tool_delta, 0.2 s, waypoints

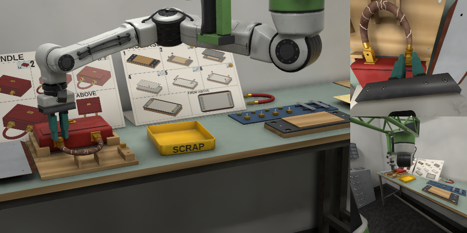R -350 499 1546, 0 100 0, -83 0 -56, 20. Base. Camera 563, -1 28 96, 100 4 0

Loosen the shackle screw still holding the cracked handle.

R500500502500500558500 B500500500
